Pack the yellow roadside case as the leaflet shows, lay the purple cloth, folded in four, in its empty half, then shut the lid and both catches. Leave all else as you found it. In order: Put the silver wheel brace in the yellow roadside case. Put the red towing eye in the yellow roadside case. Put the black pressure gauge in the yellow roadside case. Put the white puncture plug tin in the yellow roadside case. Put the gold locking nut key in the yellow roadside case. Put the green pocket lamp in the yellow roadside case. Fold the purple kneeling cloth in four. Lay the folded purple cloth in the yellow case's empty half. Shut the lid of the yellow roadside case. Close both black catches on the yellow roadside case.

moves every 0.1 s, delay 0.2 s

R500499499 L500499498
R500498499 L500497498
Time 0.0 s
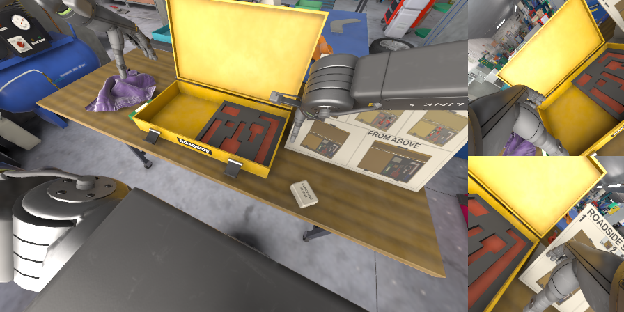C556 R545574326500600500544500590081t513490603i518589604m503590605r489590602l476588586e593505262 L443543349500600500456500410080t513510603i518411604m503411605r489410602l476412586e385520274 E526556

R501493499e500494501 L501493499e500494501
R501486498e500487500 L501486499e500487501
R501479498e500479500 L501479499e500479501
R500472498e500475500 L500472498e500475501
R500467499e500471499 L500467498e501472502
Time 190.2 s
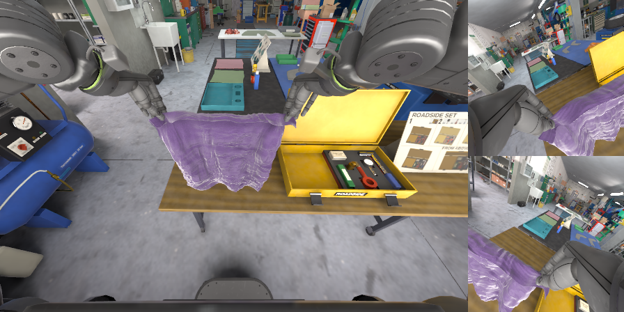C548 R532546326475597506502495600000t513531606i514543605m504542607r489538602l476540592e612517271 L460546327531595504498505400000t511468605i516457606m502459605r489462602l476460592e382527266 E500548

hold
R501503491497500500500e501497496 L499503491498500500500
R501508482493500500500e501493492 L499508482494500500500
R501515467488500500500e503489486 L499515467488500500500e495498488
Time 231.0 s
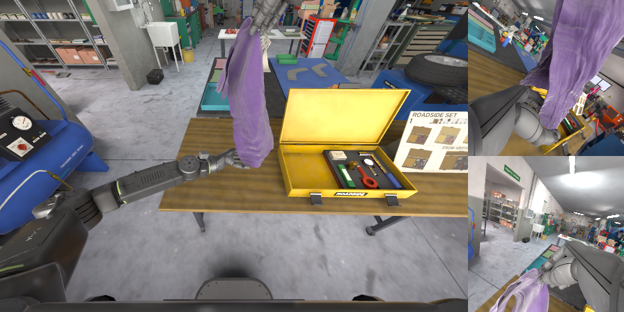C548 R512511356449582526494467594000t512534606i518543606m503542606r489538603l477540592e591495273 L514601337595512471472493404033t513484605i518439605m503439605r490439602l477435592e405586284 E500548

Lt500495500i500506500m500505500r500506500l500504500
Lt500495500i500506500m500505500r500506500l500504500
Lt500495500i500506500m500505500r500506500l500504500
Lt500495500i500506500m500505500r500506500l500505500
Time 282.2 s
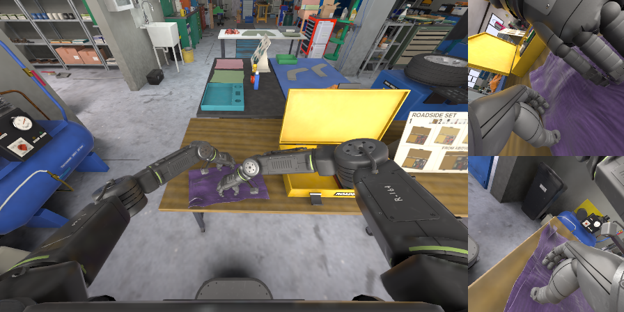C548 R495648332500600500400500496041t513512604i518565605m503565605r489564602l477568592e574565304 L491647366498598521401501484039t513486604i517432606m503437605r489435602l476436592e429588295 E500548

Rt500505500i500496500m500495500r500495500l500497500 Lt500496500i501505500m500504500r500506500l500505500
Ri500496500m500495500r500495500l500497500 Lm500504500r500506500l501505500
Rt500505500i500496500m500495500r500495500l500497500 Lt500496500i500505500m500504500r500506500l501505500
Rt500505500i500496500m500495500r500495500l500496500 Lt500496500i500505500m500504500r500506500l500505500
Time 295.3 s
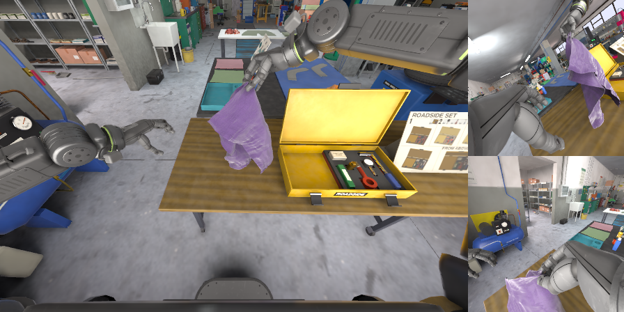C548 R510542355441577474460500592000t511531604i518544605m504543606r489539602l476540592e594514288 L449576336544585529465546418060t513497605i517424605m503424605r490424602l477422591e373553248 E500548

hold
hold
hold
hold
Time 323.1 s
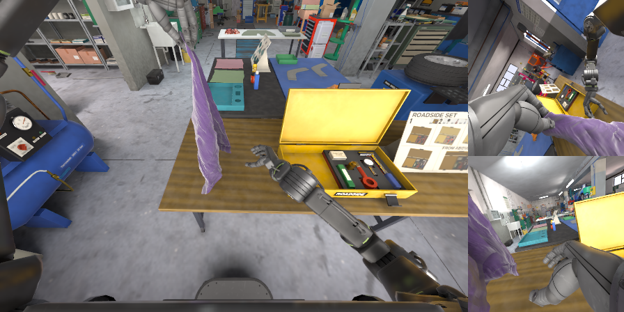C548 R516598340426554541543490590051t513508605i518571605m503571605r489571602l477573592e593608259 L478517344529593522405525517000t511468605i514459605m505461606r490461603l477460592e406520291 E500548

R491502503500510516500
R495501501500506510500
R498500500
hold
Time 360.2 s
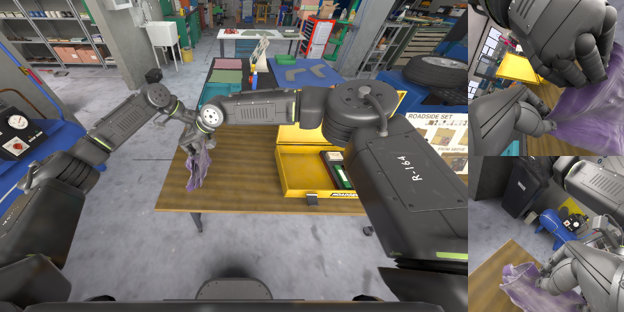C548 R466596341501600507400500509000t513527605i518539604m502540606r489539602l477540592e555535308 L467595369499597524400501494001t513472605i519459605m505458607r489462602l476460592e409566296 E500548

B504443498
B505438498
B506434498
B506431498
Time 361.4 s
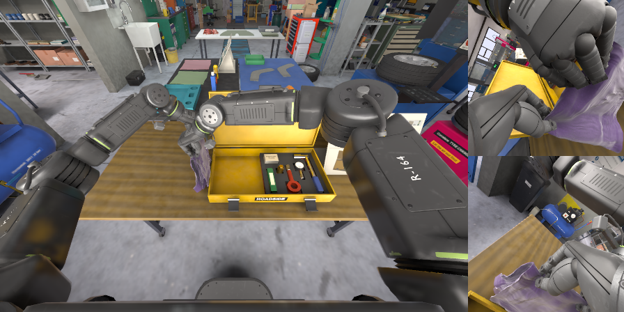C548 R465595341500600507400500509000t513527605i518539604m502540606r489538602l477540592e551535307 L466595369499597524400500494001t513472605i519459605m505458607r489462602l476460592e405566295 E500548

B502476499
B501486500
hold
hold
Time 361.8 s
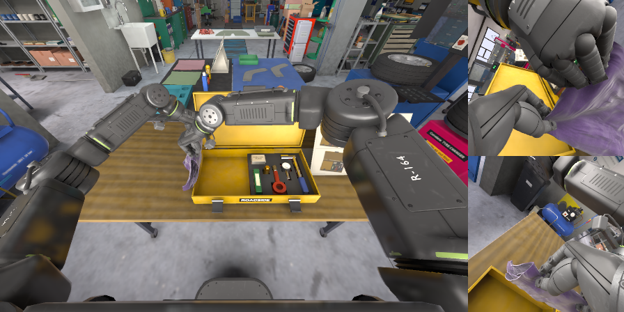C548 R465595340500600507400500509000t513527605i518539604m502540606r489538602l477540592e553535308 L466595368498597524400500494001t513472605i519459605m505458607r489462602l476460592e406566295 E500548

hold
hold
hold
hold
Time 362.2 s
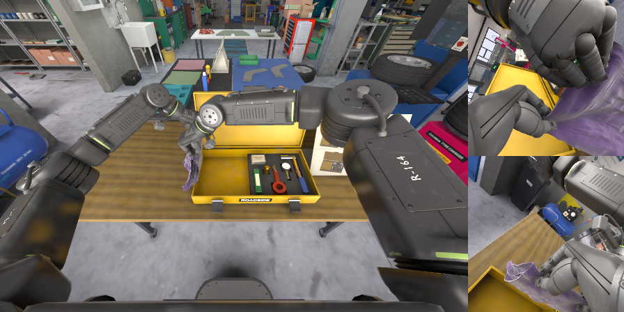C548 R466595341501600507400500509000t513527605i518539604m502540606r489538602l477540592e555535308 L466595369499597524400500494001t513472605i519459605m505458607r489462602l476460592e409566295 E500548

hold
hold
hold
hold
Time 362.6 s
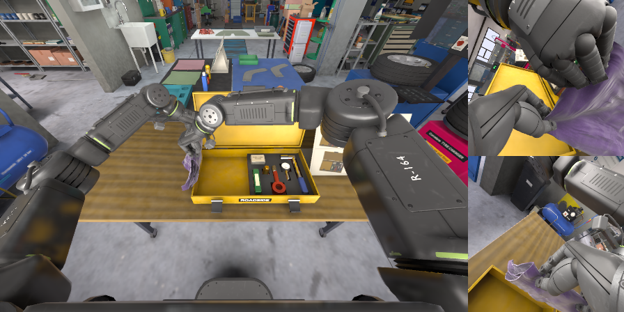C548 R465595341501600507400500509000t513527605i518539604m502540606r489538602l477540592e555535308 L466595369499597524400500494001t513472605i519459605m505458607r489462602l476460592e408566295 E500548

R506505500 L506505500501500500500
R511513501501500500500 L511513501502500500500
R519525503502500500500 L519525503503500501500
R526534505503500500500 L525534505504500501500
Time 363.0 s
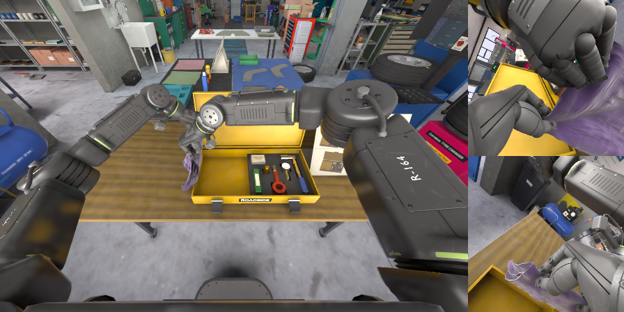C548 R466596341501600507400500509000t513527605i518539604m502540606r489538602l477540592e555535308 L467596369499597525400500494001t513472605i519459605m505458607r489462602l476460592e409566296 E500548

R532539505504500500500 L531540505505499501500
R535542504e524519499 L534542504505499500500
R537542502503500500500e522518499 L536542502505500500500
R538542500 L537542500504500500500
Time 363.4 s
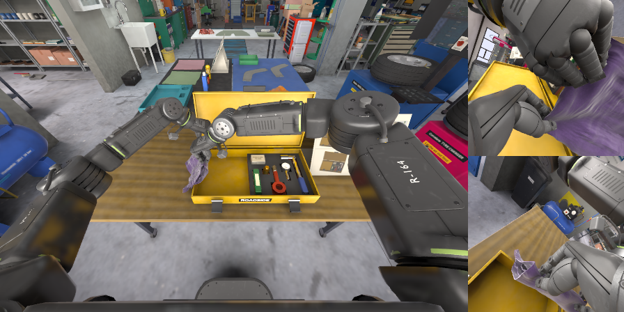C548 R474607343501599510400500509000t513527605i518539604m502540606r489539602l477540592e560540308 L474607371498596528400500494001t513472605i519459605m505458607r489462602l476460592e413571296 E500548

R539541499502500499500 L539541499503500500500
R539540498502500499500 L539540499503500500500
R536537499 L537536498
R533532499 L533532498502500500500
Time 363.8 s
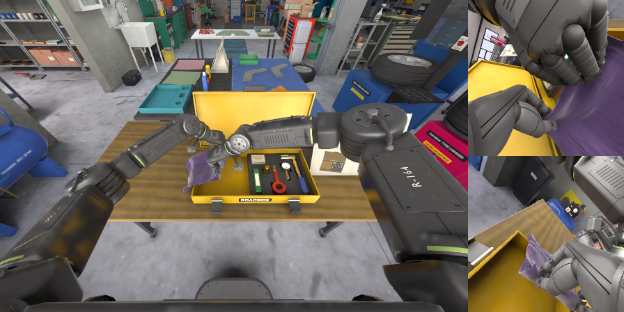C548 R486621343501599512400500509000t513527605i518539604m502540606r489539602l477540592e568546307 L486621372498595532400500494001t513472605i519459605m505458607r489462602l476460592e420578297 E500548

R530529498 L530528498502500500500
R528526498 L528526498
R528525498e516516493 L528525498
R527524498 L527524498
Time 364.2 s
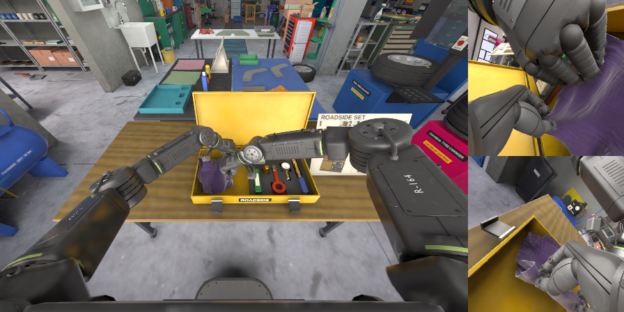C548 R496632343501599513400500509000t513527605i518539604m502540606r489539602l477540592e576553305 L497632371498594534400500494001t513472605i519459605m505458607r489462602l476460592e429583298 E500548

R525521498 L524521499
R521518499 L520518499
R513511499 L513511498
R507505499 L507505498
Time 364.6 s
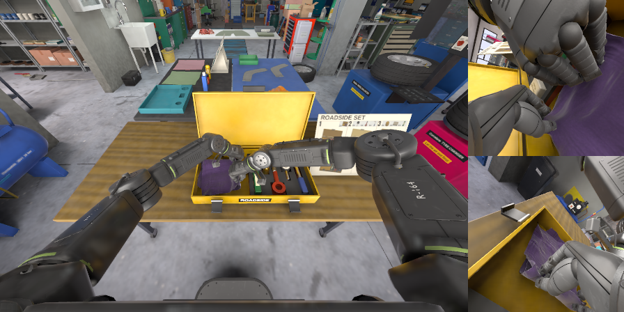C548 R505640343501599513400500509000t513527605i518539604m502540606r489539602l477540592e581558303 L505640371498594534400500494001t513472605i519459605m505458607r489462602l476460592e438586298 E500548

hold
hold
hold
hold
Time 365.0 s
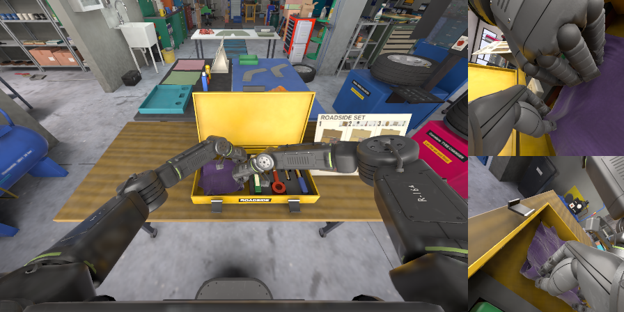C548 R508642343501599513400500509000t513526605i518539604m502540606r489539602l477540592e583560302 L508642371498594534400500494001t513472605i519459605m505458607r489462602l476460592e442587298 E500548

hold
R499499499 L499499499
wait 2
R499499498
hold
R499499498501500500500
hold
Rt502518494i498493497m502495498r500502500l499502500 Lt501481493i498508497m499505497r500498500l500498500
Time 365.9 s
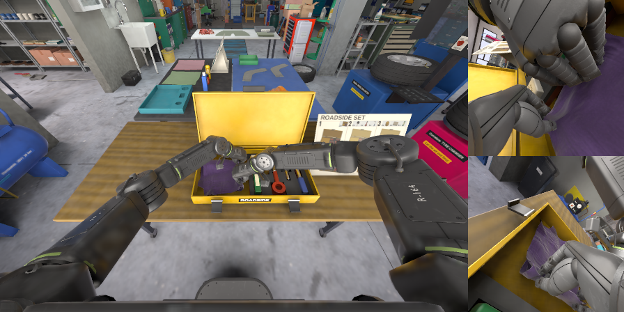C548 R507642343501599513400500509000t513527605i518539604m502540606r489539602l477540592e583560302 L508642371498594534400500494001t513472605i519459605m505458607r489462602l476460592e442587298 E500548

R500498499t501507497i500506501m501506499r500507500l497509501 L499498498t500493497i499496500m499495499r499488501l498491501
Rt500493500i500518502m500518500r500519501l498522501 L499497498t500508499i499483500m499484499r499481501l499479501
R500497499t500488500i500522501m500521499r500521501l501522500 Lt500514500i500479500m500482499r500480501l501478500
R500497499t500485500i499521498m501516499r501514500 L500497499t500516500i499482498m500484499r501488499l502485499
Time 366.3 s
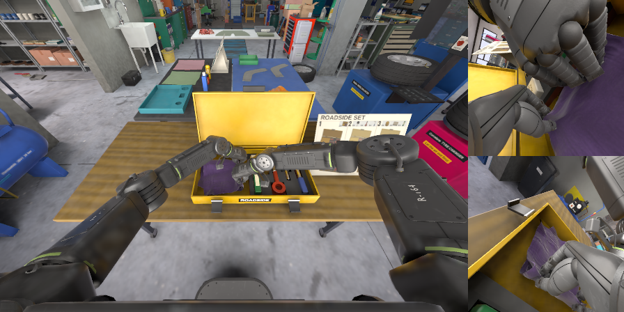C548 R507642343501599514400500509001t513527605i518540605m502542606r489541602l476543592e583560302 L508642371498594534400500494001t513471605i518457606m503456606r489458603l476457592e442587298 E500548

R500497499t500492500i500511498m501508499r501509499l501507499 L500497499t500509500i500491499m500492500r501492499
R500497499t500498500i500504500m501503500l501503499 L500496499t500503500m500497500l501497499
R499496498
L499496499l500499500
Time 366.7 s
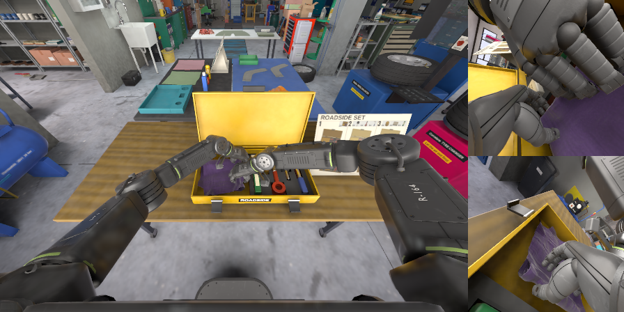C548 R507641343501599514400500509036t513515604i518563605m503563605r490561603l476565592e583560302 L508641371498594534400500494035t513485604i518437605m503437605r489439603l477436592e442587299 E500548

R500496498
R500493499 L499492498
R500485499 L500485498e496492504
R500475499 L499474498
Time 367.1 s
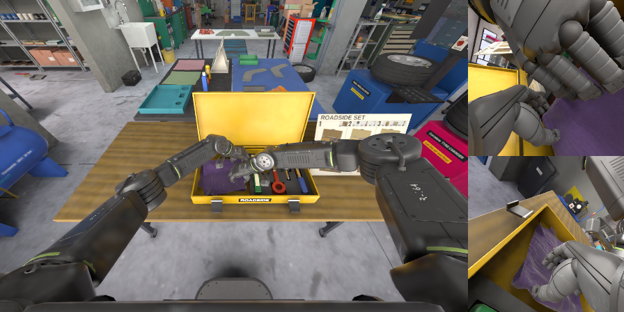C548 R507640343501599514400500509036t513515604i518564606m504564605r490564602l477566591e583559302 L508641371498594534400500494036t513485604i518436605m503436605r489436603l477434592e441586299 E500548

R500465498500501500500 L499465498
R505460498499502501500e511475497 L494460495499498500500
R512457498498505502500e517473494 L487459489497495499500
R525458498497510503500 L475463480495491498500
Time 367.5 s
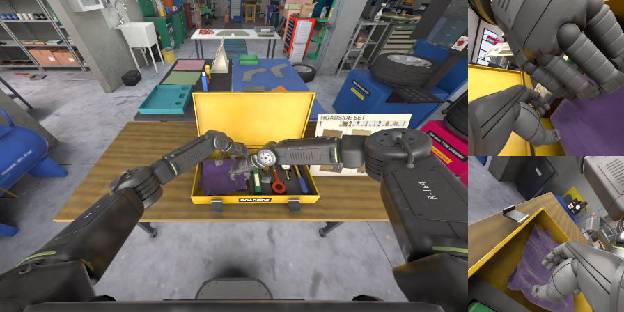C548 R507634343501599514400500509036t513515604i518564606m504564605r490564602l477566591e585555301 L507634371498594534400500494036t513485604i518436605m503436605r489436603l477434592e438583300 E500548

R540459497495516505500 L462470470492487498500
R552462496494521506500 L451476462489484497500
R558464496493523507500 L445480457488481497500
R553469496494522507500 L444482456488481497500
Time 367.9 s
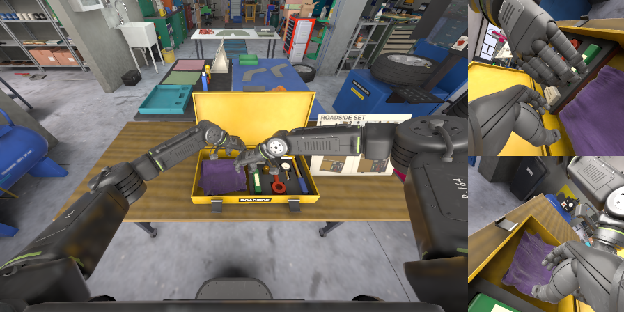C548 R514620343499599511402497519036t513515604i518564606m504564605r490564602l477566591e593546297 L501622366497595530401501485036t513485604i518436605m503436605r489436603l477434592e427580299 E500548

R542476497495518506500 L445484458488481497500e445491469
R528485498496512504500 L451486463489483497500
R515492499 L461490471491487498500
L474493480493491498500
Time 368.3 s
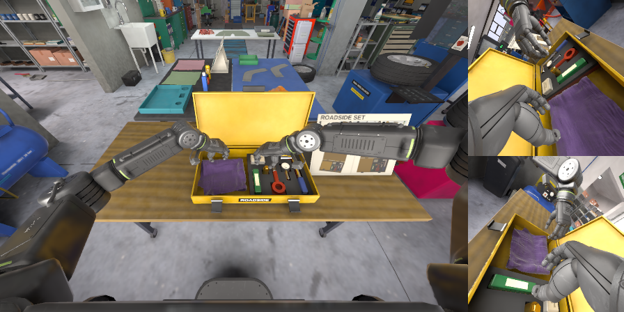C548 R531610342493600506410491542036t513515604i518564606m504564605r490564602l477566591e608542286 L483616353495598517406502465036t513485604i518436605m503436605r489436603l477434592e407579290 E500548

L486496489
hold
hold
hold
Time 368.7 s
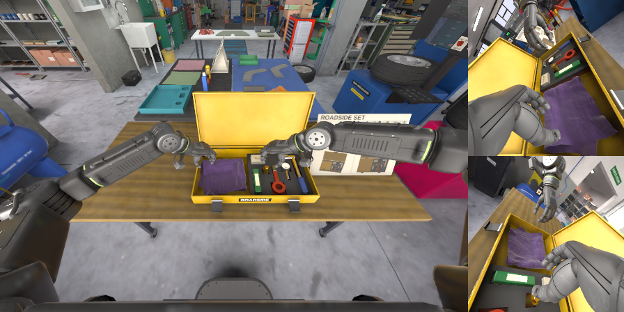C548 R535608342492600504412491547036t513515604i518564606m504564605r490564602l477566591e611542283 L473613345496600509411501454036t513485604i518436605m503436605r489436603l477434592e398576284 E500548

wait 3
L499500499
hold
hold
L501504496501503500500
L502510493501508501500
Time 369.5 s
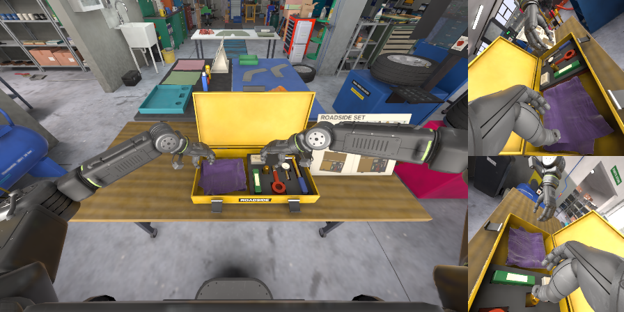C548 R535608342492600504412491547036t513515604i518564606m504564605r490564602l477566591e611542283 L473613345496600507411500454036t513485604i518436605m503436605r489436603l477434592e397576283 E500548

L505519487502515501500
L507527482502521501500
L509534477503525500500
L509538475503527500500
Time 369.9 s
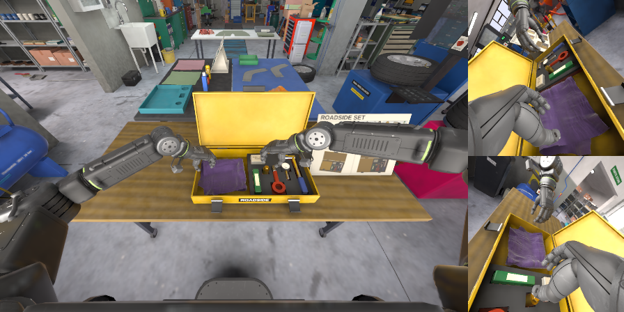C548 R535608342492600504412491547036t513515604i518564606m504564605r490564602l477566591e611542283 L473617342496599509407500463036t513485604i518436605m503436605r489436603l477434592e397577283 E500548

L508538478503524500500
L507535483502520500500
L505532488501513500500
L503529492500508500500
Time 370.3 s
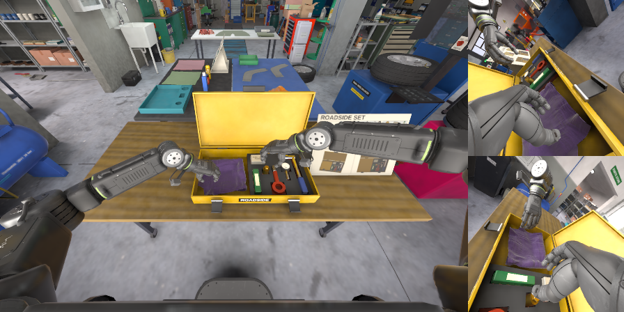C548 R535608342492600504412491547036t513515604i518564606m504564605r490564602l477566591e611542283 L476629336499599513400500490036t513485604i518436605m503436605r489436603l477434592e398582281 E500548

L501527495
L500526497500502500500
L500524498
L500522499t500497500i500503500m500503500r500504500l500502500
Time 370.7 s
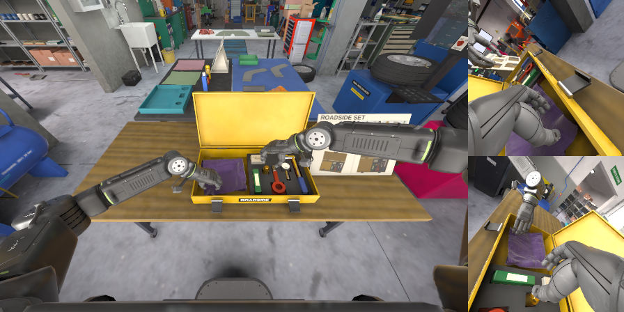C548 R535608342492600504412491547036t513515604i518564606m504564605r490564602l477566591e611542283 L477639333500599513400500500036t513485604i518436605m503436605r489436603l477434592e400586280 E500548

L500515499t500495500i500505500m500505500r500506500l500504500
Lt500495500m500505500r500506500l500504500
Lt500495500i500505500m500505500r500506500l500504500
Lt500496500i500505500m500505500r500506500l500505500
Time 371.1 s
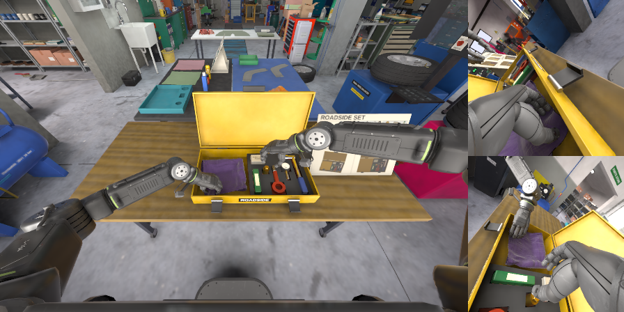C548 R535608342492600504412491547036t513515604i518564606m504564605r490564602l477566591e611542283 L477646333500599513400500500030t513482605i518440605m503440605r489441603l477437592e402589279 E500548

Lt500495500i500505500m500505500r500506500l500505500
Lt500494500i500505500m500505500r500506499l500505500
Lt500494500i500505500m500505500r500506499l500506500
Lt500493500i500506500m500505500r500506500l500506500
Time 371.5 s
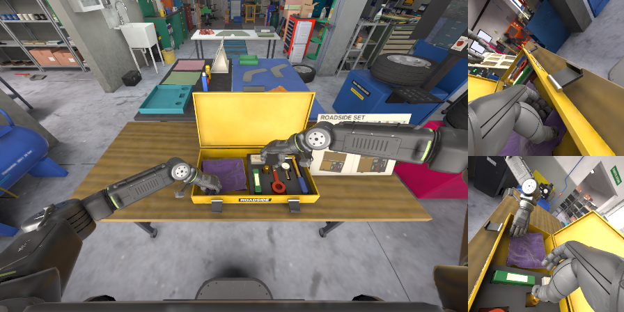C548 R535608342492600504412491547036t513515604i518564606m504564605r490564602l477566591e611542283 L477646333500599514400500500022t513480605i518445605m503445605r489448603l477443592e402589279 E500548

Lt500497499i500506500m500506500r500505500l500506500
Li500506500m500506500r500505500l500506500
Li500506500m500506500r500505500l500506500
Li500507499m500506499r500505500l501506500
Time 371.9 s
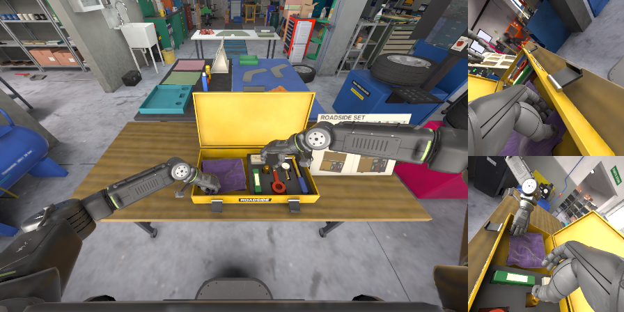C548 R535608342492600504412491547036t513515604i518564606m504564605r490564602l477566591e611542283 L477646334500599514400500500014t513478605i518451606m503451606r489455602l476450592e402589279 E500548

R499499499 Li500508498m500506499r500505500l501506500
Li500507498m500506500l501505500
Lm500505500
Lt500491498i499503499m500501499
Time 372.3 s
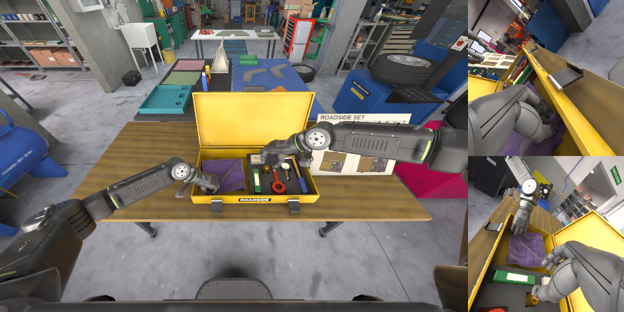C548 R535608342492600504412491547036t513515604i518564606m504564605r490564602l477566591e610542283 L477646333500599514400500500006t513477604i518458605m503458605r489461603l477458592e402589279 E500548

Lt501483496i499505498m501503498
Lt502479494i499508497m501504497
Lt501481494
Lt501481493i498509496m500507497
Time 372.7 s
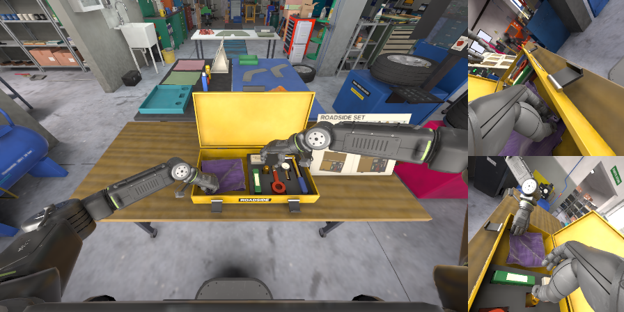C548 R535608342492600504412491547036t513515604i518564606m504564605r490564602l477566591e611542283 L477646333500599514400500500001t513474604i518460605m504459605r489462602l477460592e402589279 E500548

Lt501481493
hold
Lt501480493i498510495m501507497
hold
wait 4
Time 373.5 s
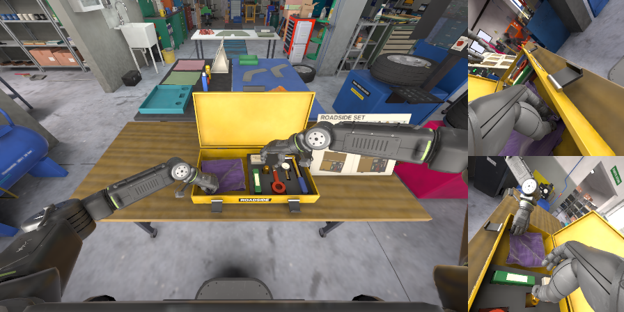C548 R535608342492600504412491547036t513515604i518564606m504564605r490564602l477566591e611542283 L477646334500599514400500500000t513472604i518460605m503460606r489462602l477460592e402589279 E500548

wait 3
L498496501
L497492504
L494491509
L493492513
L491496516
L491498517
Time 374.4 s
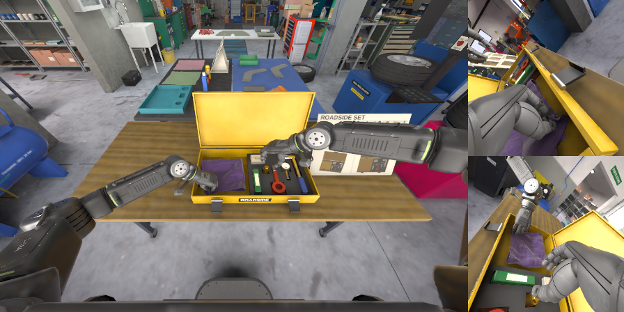C548 R535608342492600504412491547036t513515604i518564606m504564605r490564602l477566591e611542283 L476644335500599514400500500000t513472604i518460605m503460606r489462602l477460592e402588279 E500548

L493502515
L495504513r500499500
Lt501488496i499503498m500499498r500494501l499496500
Lt500502499i500488501m500489499r499487501l497485501
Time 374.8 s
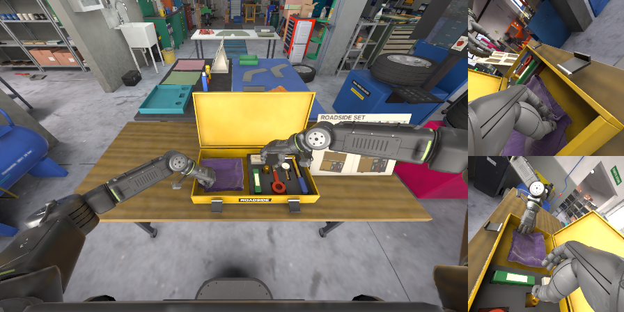C548 R535608342492600504412491547036t513515604i518564606m504564605r490564602l477566591e611542283 L474644341500599513400500500000t513472604i518460605m503460606r489462602l477460592e403588281 E500548

L500499500t499511501i500479501m500480500r499479500l499480501
Lt499514501i500480500m500484500r500479500l501481499
L500498499m500488500r501488499
L500497499t500505500i500495500
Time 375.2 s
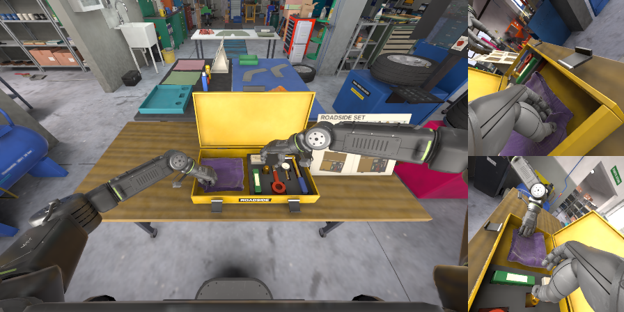C548 R535608342492600504412491547036t513515604i518564606m504564605r490564602l477566591e611541283 L473644342500599514400500500019t513477604i518445606m503445605r488445603l475443593e404588282 E500548

Lt500501500i500499500l500498500
L500497499
hold
L500496499
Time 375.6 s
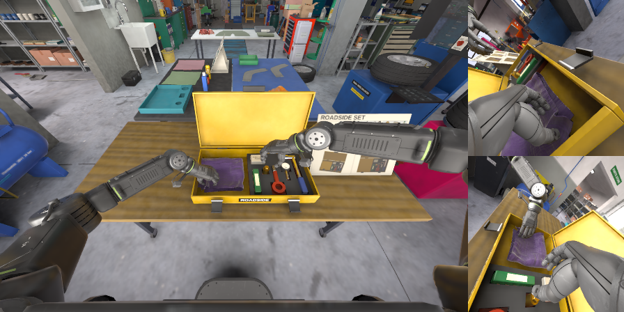C548 R535608342492600504412491547036t513515604i518564606m504564605r490564602l477566591e611542283 L473644342500599514400500500034t513484605i518437605m503437605r489437602l477436592e404588282 E500548

L500491499e498493503
L500482499
L499472499500499500500
L499464500500497500500
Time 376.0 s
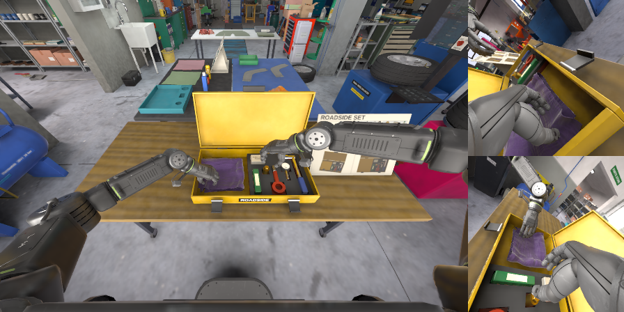C548 R535608342492600504412491547036t513515604i518564606m504564605r490564602l477566591e611542283 L473642342500599514400500500034t513484605i518437605m503437605r489437602l477435592e404587282 E500548

L499459501499492500500
L499455502498486500500
L498456502497480500500
L498459503497477499500
